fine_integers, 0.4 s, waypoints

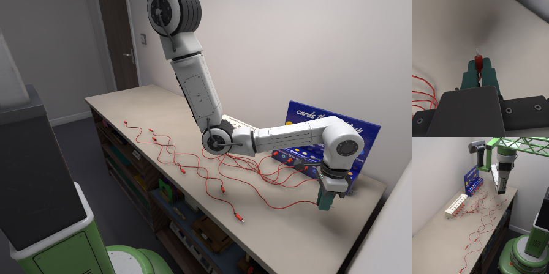R 543 -432 78, 4 -4 -100, -77 -63 0, 10. Base. Camera -31 -548 576, 57 66 -50, 76 -65 0
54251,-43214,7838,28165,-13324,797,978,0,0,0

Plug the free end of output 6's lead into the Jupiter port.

62199,-43091,7963,30716,-6092,929,0,0,-11,-1
